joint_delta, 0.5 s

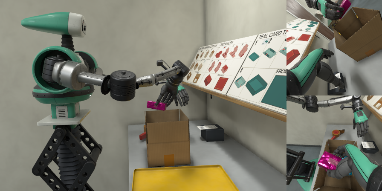R joints 75 24 -68 73 111 -88 -18, 439 -10 296, -57 -2 -82, 20 97 -16, 52, tips 15 11 124, 21 78 126, 4 79 125, -13 78 122, -28 77 109. L joints 56 38 -34 59 94 -80 -82, 593 256 231, 21 -15 -97, -12 98 -18, 96, tips 15 12 123, 21 -106 124, 4 -107 125, -13 -107 122, -28 -104 102. Torso joints 367. Base. Camera 342 -1196 503, 2 99 -14, 100 -3 -6

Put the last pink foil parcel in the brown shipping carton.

R498378472423453549341485t500512499i500492499m500498499r500499500l500500500 L500500500502500500502500t500499500i500500500m500500500l500499500 B500500500
